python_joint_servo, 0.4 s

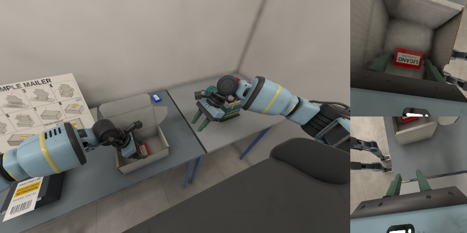R joints 77 62 -54 109 96 -79 128, 461 -257 908, -1 47 -88, 100 3 1, 40. L joints 101 24 -99 92 -95 53 -20, 495 3 810, 2 -41 -91, -100 -5 0, 86. Torso joints 425. Base. Camera 178 -31 1333, 63 -26 -73, -39 -92 0
right.servo_j([1.350, 1.074, -0.949, 1.899, 1.677, -1.377, 2.236])
right.gripper.move(0.040)
left.servo_j([1.768, 0.414, -1.730, 1.604, -1.659, 0.928, -0.351])
left.gripper.move(0.086)
torso.move(0.425)
base.move(0.000, 0.000, 0.000)

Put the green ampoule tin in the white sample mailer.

right.servo_j([1.350, 1.074, -0.949, 1.900, 1.677, -1.377, 2.237])
left.servo_j([1.822, 0.436, -1.699, 1.663, -1.629, 0.981, -0.320])
